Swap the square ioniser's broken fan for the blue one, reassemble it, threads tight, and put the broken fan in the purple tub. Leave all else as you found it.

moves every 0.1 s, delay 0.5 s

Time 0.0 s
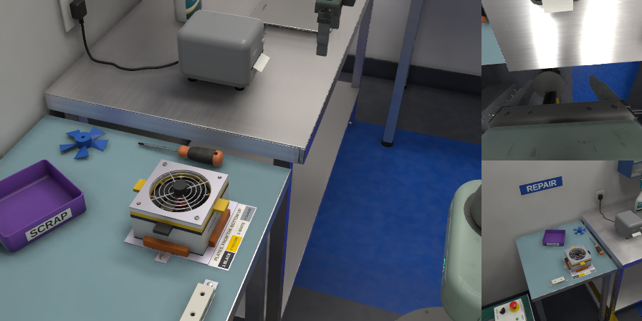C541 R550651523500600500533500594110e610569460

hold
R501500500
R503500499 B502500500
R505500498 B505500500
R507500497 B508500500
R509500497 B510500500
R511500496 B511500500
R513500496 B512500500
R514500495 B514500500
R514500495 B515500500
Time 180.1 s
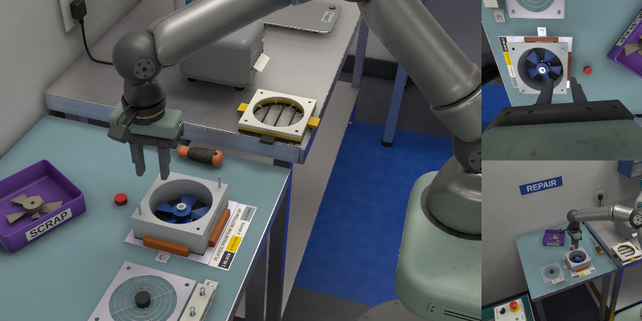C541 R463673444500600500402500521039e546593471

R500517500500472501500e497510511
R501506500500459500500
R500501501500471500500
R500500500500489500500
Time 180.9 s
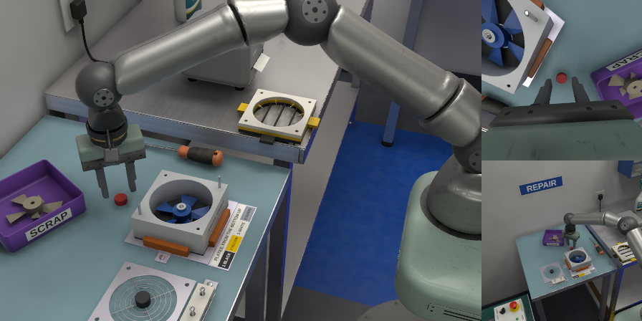C541 R447690451500600500409500459039e532613476

hold
R500508500
R500515500
R500516500
R500511500
R500506500
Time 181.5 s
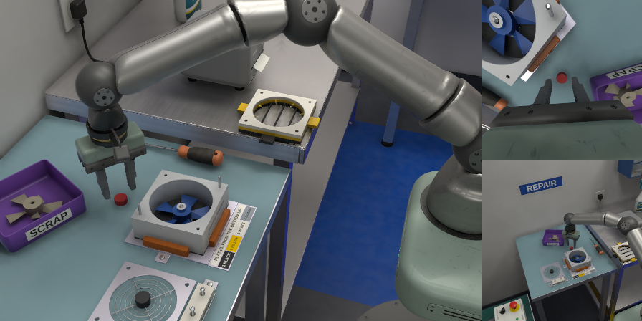C541 R447690451500600500413500450039e532614476

hold
hold
R500500500500500500461
hold
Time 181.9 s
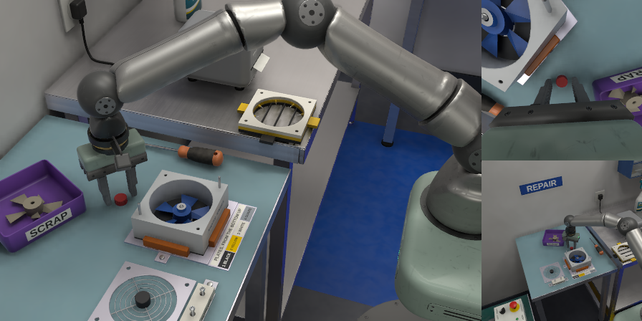C541 R447695451500600500413500451039e531615477

hold
hold
hold
hold
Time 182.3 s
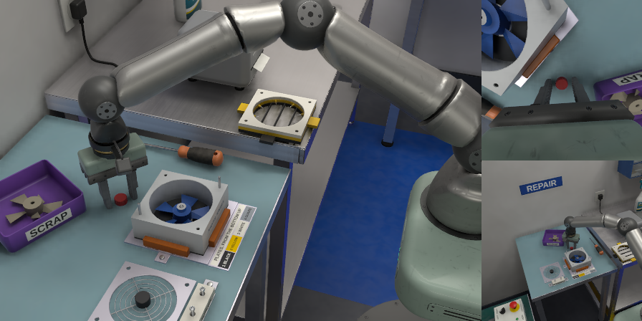C541 R447697451500600500413500451039e531616477

R500488500
R500475500
R500464500
R501459499
R508460496500497500500
R518466492500494500500
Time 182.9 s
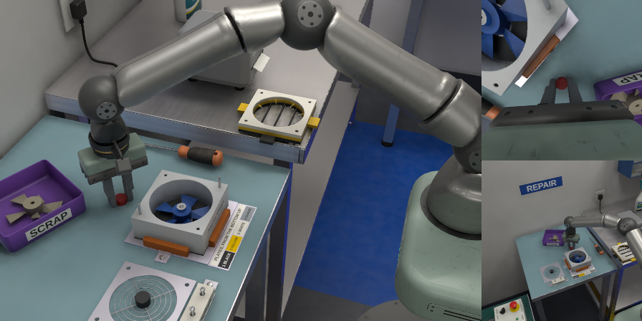C541 R447696451500600500413500451022e531616477

R529481487500491500500
R538493483500487500500e526474510
R543499481500486499500
R543501481500486499500
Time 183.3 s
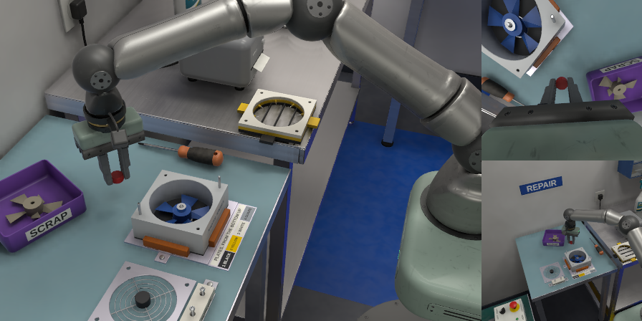C541 R448680451500600500413500450022e533611475

R538508483500485500500
R531516487499485500500
R518522492499487499500
R506523497500487499500
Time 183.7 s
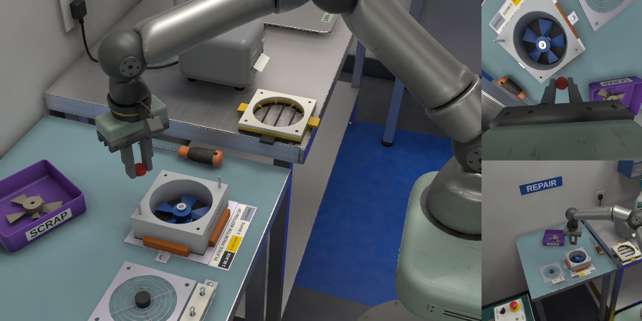C541 R461673445499600500423500437022e543599477

R500515499500472500500
R500504499500459500500
R500500501500471500500
R500500500500489500500
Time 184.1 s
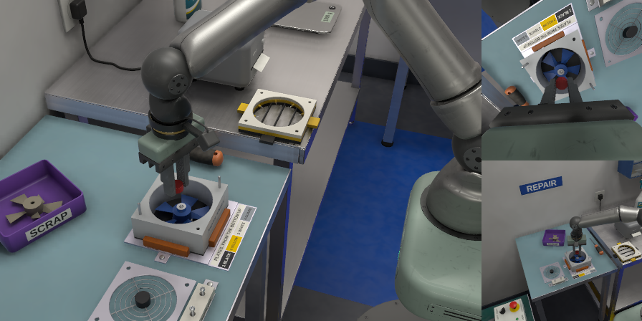C541 R477678438500600500439500421022e552591479

R500500500
hold
hold
hold
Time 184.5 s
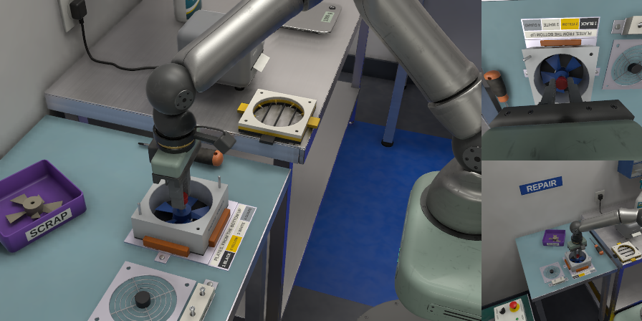C541 R477683438500600500481500402022e550596484

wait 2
R500503500
R500506500
R500506500
R500504500
hold
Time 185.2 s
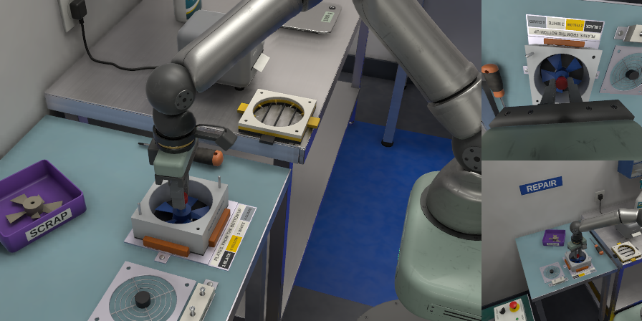C541 R477683438500600500482500402022e550596484

hold
hold
R500500500500523500500e501496496
R500500500500547500500
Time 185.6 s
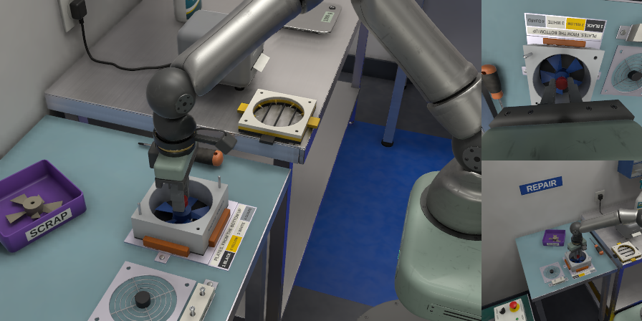C541 R477685438500600500482500402022e549597484

R500500500500554500500
R500500500500554500500
R500500500500555500500
R500500500500555500500
R500500500500554500500
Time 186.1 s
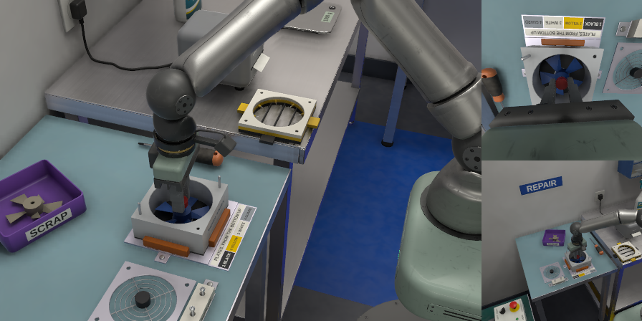C541 R477685438500600500469500405022e549596483

R500500500500554500500
R500500500500555500500e503494486
R500500500500554500500
R500500500500554500500
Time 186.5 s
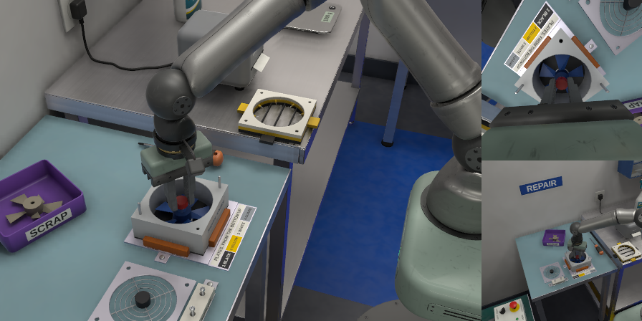C541 R477685438500600500405500469022e551589473

R500500500500555500500
R500500500501555500500
R500500500501554500500
R500500500500554500500
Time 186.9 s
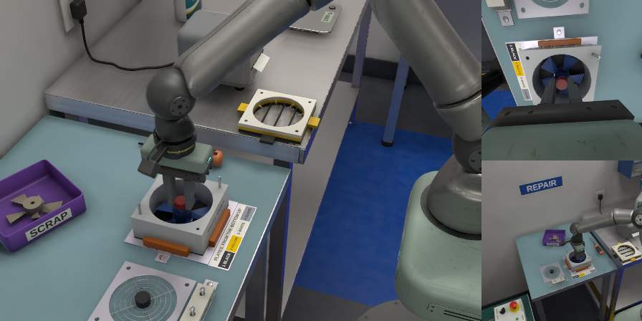C541 R477685438500600500413500550022e553586466

R500500500500555500500
R500500500501555500500
R500500500500554500500
R500500500500554500500e501499490
